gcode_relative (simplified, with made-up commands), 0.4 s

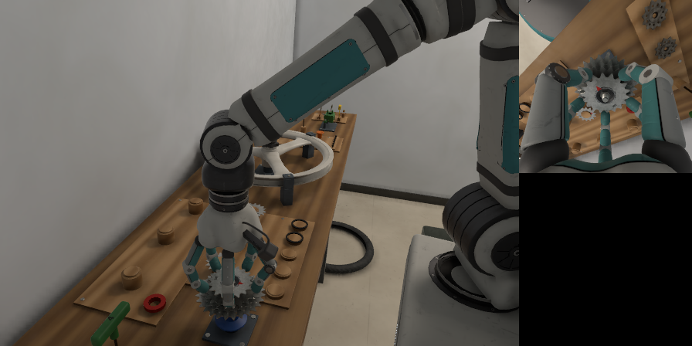R 438 164 111, 0 0 -100, 99 13 0, 73, tips 0 -45 147, 42 -14 147, 26 36 146, -27 36 147, -43 -14 146. Camera 200 604 553, 35 -83 -44, -91 -40 2

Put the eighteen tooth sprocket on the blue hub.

G91 G1 X0.6 Y0.1 Z-3.9 A0.0 B0.0 C0.0 S74.9
M100 (thumb) 0.0 -2.5 1.0
M100 (index) 2.5 -2.0 0.6
M100 (middle) 1.3 0.9 0.8
M100 (ring) -1.5 3.2 1.1
M100 (little) -2.6 -0.8 0.3
